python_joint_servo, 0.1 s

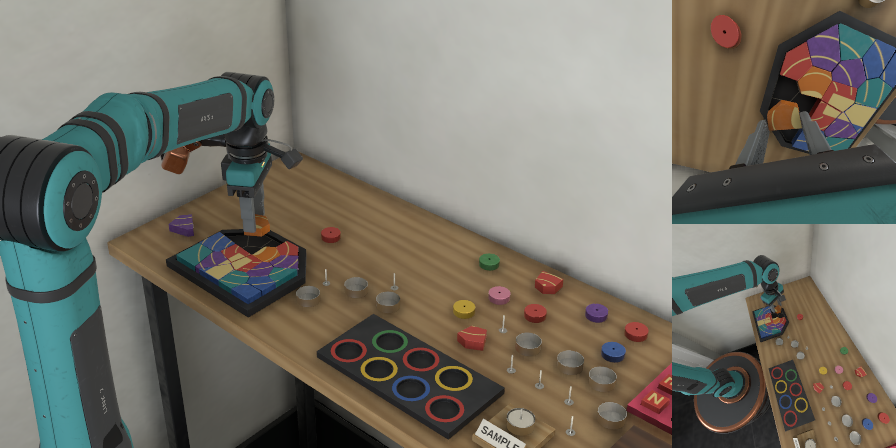R joints -22 -4 112 0 71 -98, 563 204 62, 0 0 -100, -86 -50 0, 44. Camera -423 -929 992, 61 58 -54, 67 -74 -3
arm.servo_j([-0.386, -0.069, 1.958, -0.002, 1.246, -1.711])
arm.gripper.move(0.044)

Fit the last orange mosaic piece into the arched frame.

arm.servo_j([-0.386, -0.090, 1.989, 0.000, 1.237, -2.165])
arm.gripper.move(0.035)
